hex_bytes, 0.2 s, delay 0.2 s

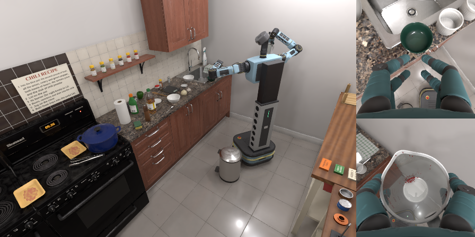R 1024 678 2463, -2 75 66, 100 0 3, 112, tips 19 -67 128, 19 67 129, -19 60 133, -19 -62 132. L 371 951 2343, -16 82 55, 96 0 28, 21, tips 18 19 131, 19 -19 131, -19 -19 131, -19 19 131. Base. Camera 1984, -6 56 83, 100 10 0

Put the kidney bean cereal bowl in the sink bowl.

8027FE8048008008001578008008008008008008008008008008008008037FE806800800800CF5800800800800800800800800800800800800A8A9AB935
